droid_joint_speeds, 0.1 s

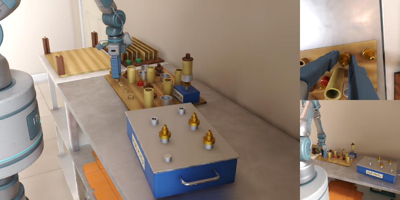R joints -42 46 101 0 32 51, 450 374 41, 0 1 -100, 17 98 1, 30. Torso joints 208. Base. Camera 456 -1042 572, 9 90 -43, 99 -10 -1

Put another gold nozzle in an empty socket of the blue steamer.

[0.14, -0.29, 0.19, 0.01, 0.10, -0.14, 0.99, 0.000, 0.000, 0.000, 0.00]
